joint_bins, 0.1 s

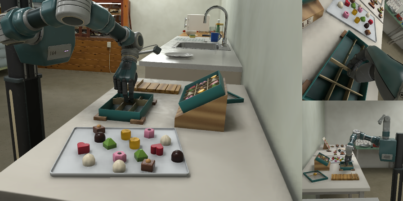R joints 106 11 -113 106 -90 100 -15, 459 -7 39, 1 4 -100, 28 -96 -3, 0, tips 15 39 125, 24 54 125, 6 54 125, -10 40 63, -21 39 57. Torso joints 636. Base. Camera 992 -927 352, -42 86 -29, 90 44 3

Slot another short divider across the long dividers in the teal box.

128 127 128 127 128 128 128 0 128 128 128 128 128 128 128 128 128 128 128 128 128 128 128 128 128 128 128
